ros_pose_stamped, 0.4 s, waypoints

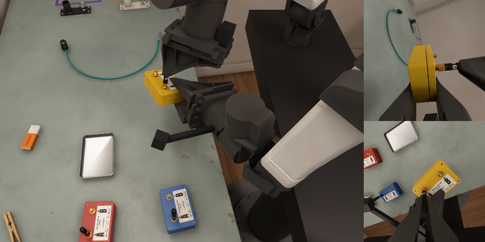R 396 -60 193, 15 19 -97, -42 -88 -24, 7. L 386 -71 131, 43 -89 -13, -13 -20 97, 27. Camera 381 296 559, -2 -56 -83, -100 2 1
right_pose: {position: {x: 0.3956, y: -0.0604, z: 0.1933}, orientation: {x: -0.967, y: 0.221, z: -0.053, w: 0.112}}
right_gripper: {position: 0.0072}
left_pose: {position: {x: 0.3860, y: -0.0710, z: 0.1312}, orientation: {x: 0.745, y: 0.091, z: 0.215, w: 0.625}}
left_gripper: {position: 0.0274}

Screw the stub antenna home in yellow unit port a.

right_pose: {position: {x: 0.3973, y: -0.0590, z: 0.1943}, orientation: {x: -0.852, y: 0.511, z: -0.008, w: 0.117}}
right_gripper: {position: 0.0000}
left_pose: {position: {x: 0.3869, y: -0.0704, z: 0.1321}, orientation: {x: 0.744, y: 0.093, z: 0.216, w: 0.626}}
left_gripper: {position: 0.0174}
